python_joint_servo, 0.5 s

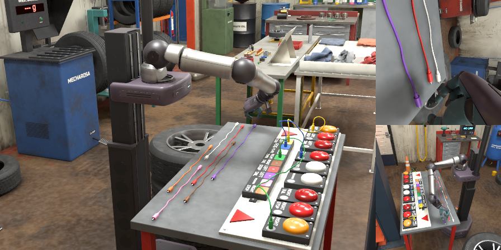R joints -6 99 69 74 137 -54 27, 348 464 57, 1 67 -74, -96 -19 -19, 12, tips 15 27 124, 15 66 125, 7 43 75, -10 40 66, -21 39 59. Torso joints 878. Base. Camera 877 -1640 764, -37 87 -33, 92 38 -2
arm.servo_j([-0.108, 1.725, 1.196, 1.284, 2.397, -0.944, 0.468])
arm.gripper.move(0.012)
arm.move_thumb(0.015, 0.027, 0.124)
arm.move_index(0.015, 0.066, 0.125)
arm.move_middle(0.007, 0.043, 0.075)
arm.move_ring(-0.010, 0.040, 0.066)
arm.move_little(-0.021, 0.039, 0.059)
torso.move(0.878)
base.move(0.000, 0.000, 0.000)

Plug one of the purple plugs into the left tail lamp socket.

arm.servo_j([-0.081, 1.776, 1.208, 1.280, 2.418, -0.911, 0.457])
